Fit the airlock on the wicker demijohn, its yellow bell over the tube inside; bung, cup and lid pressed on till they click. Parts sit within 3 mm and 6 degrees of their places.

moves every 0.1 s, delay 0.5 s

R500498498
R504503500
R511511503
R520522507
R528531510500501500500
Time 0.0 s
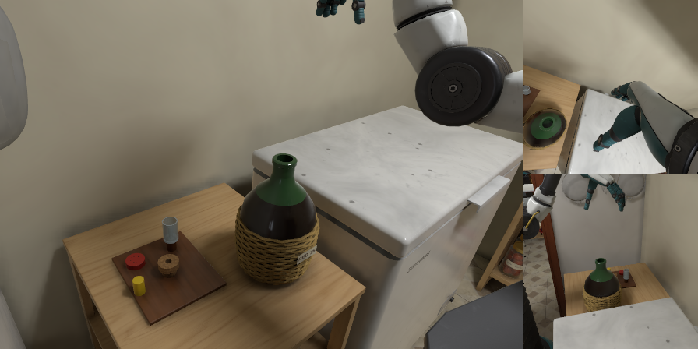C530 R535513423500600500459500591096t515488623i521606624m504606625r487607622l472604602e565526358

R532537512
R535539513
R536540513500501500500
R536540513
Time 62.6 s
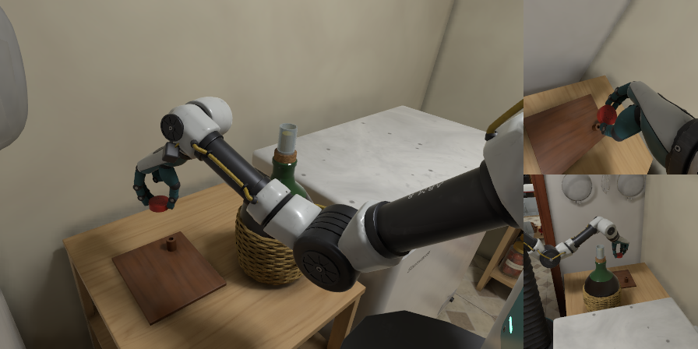C530 R453604399500600501403499525036t515520624i524571625m506571625r490541557l478541551e530582342

R535454502499484500500
R537457502499484500500
R540460503500484500500
R544464503500484500500
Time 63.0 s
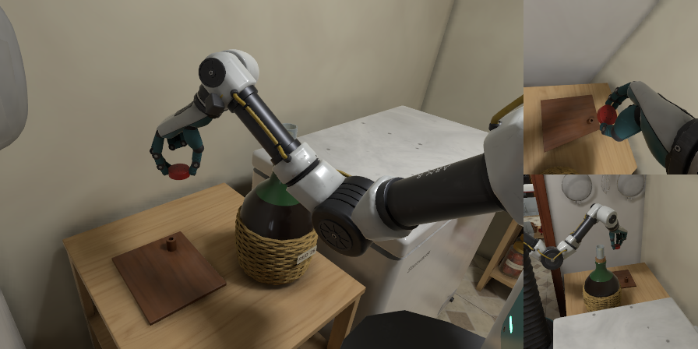C530 R464584400500600501400500503036t515520624i524571625m506571625r490542556l478541551e538577354

R548470503499484500500
R550477503499485500500
R549483504499486500500
R547487503499486500500
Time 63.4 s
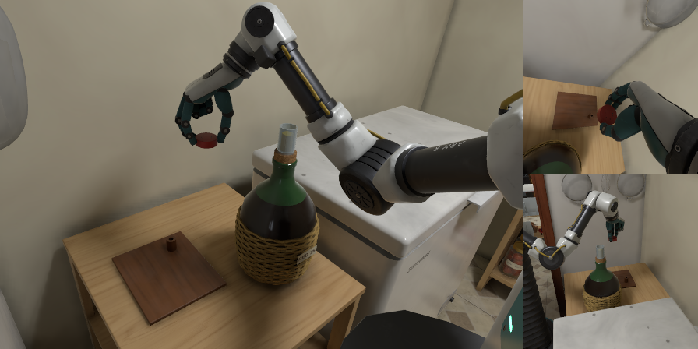C530 R476569401500600501401500483036t515520624i524571625m506571625r490542556l478541551e550567368

R541490503499488500500
R534493502499491500500
R524500502499494500500
R514505501
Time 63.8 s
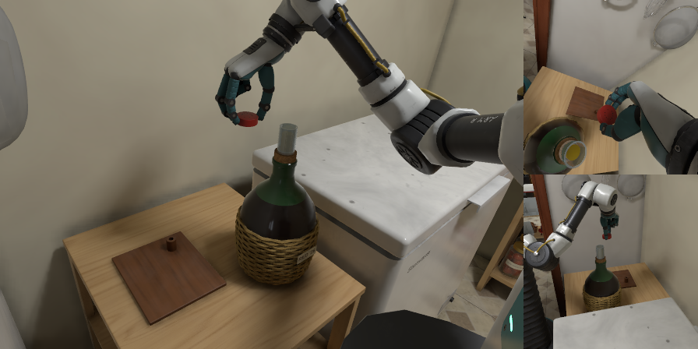C530 R497557403500600501409500459036t515520624i524571625m506571625r490542556l478541551e571553379

R506505500
hold
R500499499
hold
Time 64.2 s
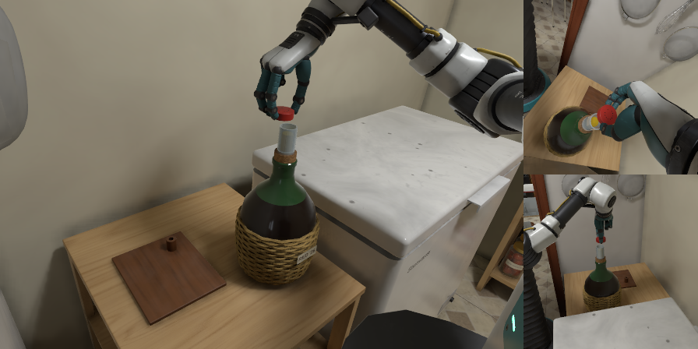C530 R513554405500600501417500445036t515520624i524571625m506571625r490542556l478541551e592535380

hold
hold
hold
R500499499
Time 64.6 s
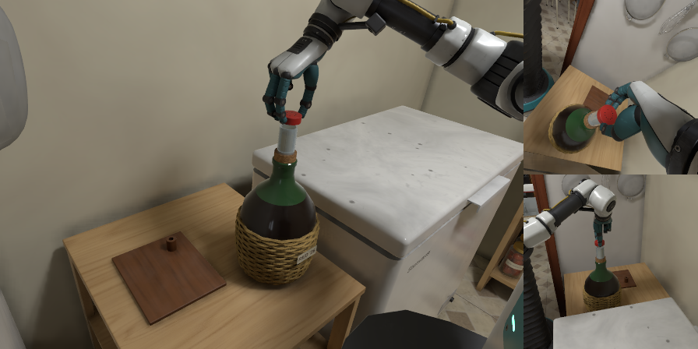C530 R516556406500600500417500444036t515520624i524571625m506571625r490542556l478541551e598528379

R499501498499500500500
R499502498498500499500
R499503499
R499503499
R500503499
R500503498
R500503499
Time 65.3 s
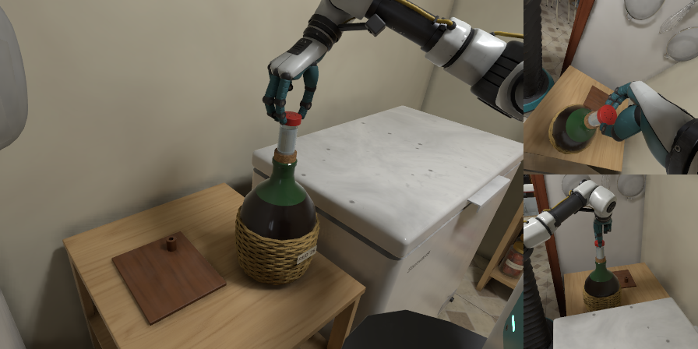C530 R516557406500600499417500444036t515520624i524571625m506571625r490542556l478541551e598528379

R499503499
R499504499
R500503498t500520495i499490497r500501500
hold
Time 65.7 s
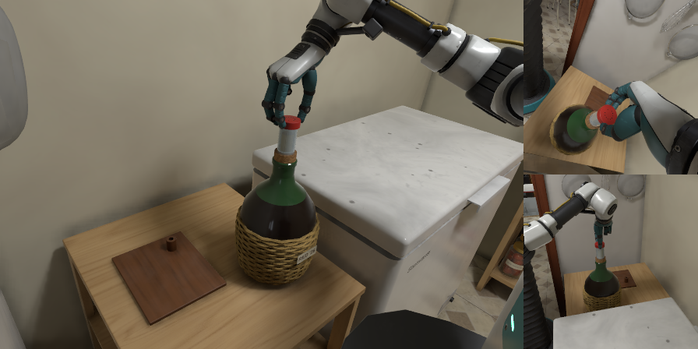C530 R516559406501600498417500444036t515520624i524571625m506571625r490542556l478541551e597530380

R500498499
hold
hold
hold
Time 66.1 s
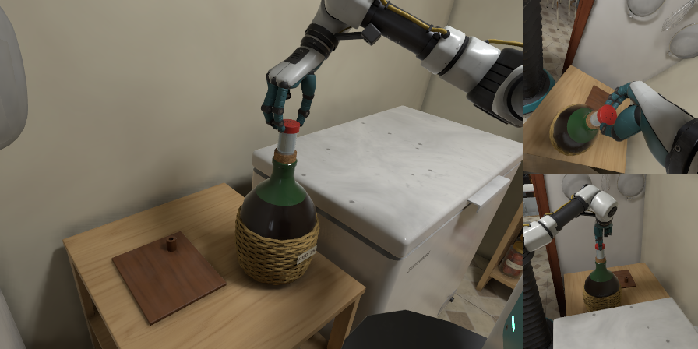C530 R515561406501600498417500444036t515520624i524571625m506571625r490542556l478541551e597530379

hold
R500499499t503529492i498486497m500486496
R500501499t504533490i498484496m500484495
R500503498t504534489i498482495m500483494
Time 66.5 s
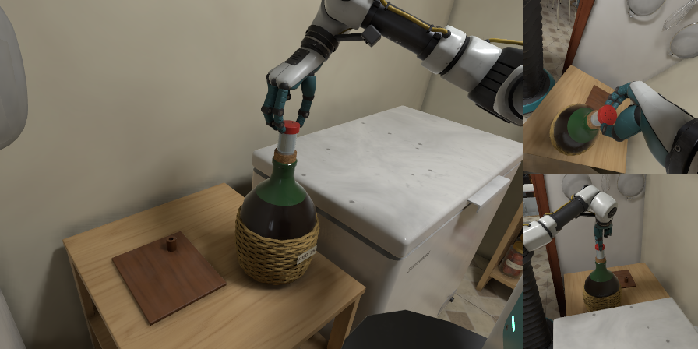C530 R516561406501600498417500444036t514520624i524571625m506571625r490543556l478541551e597530379

R500504498
R500506499
R499508499
hold
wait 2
